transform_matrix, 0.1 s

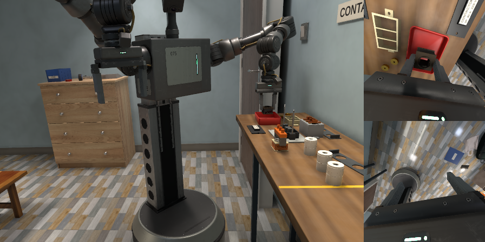R 448 -472 1064, 0 0 -100, 0 -100 0, 110. L 400 281 893, 0 0 -100, -69 -72 0, 45. Base. Camera 1037 -747 1160, -76 60 -27, 63 78 -5
right matrix: 1.000 0.000 0.000 0.448 0.000 -1.000 0.001 -0.472 0.000 -0.001 -1.000 1.064; gripper: 0.110
left matrix: 0.719 -0.695 0.005 0.400 -0.695 -0.719 -0.002 0.281 0.005 -0.002 -1.000 0.893; gripper: 0.045
base: 0.000 0.000 0.000

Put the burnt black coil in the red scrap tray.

left matrix: 0.720 -0.694 -0.003 0.401 -0.694 -0.720 0.001 0.280 -0.003 0.001 -1.000 0.865; gripper: 0.035
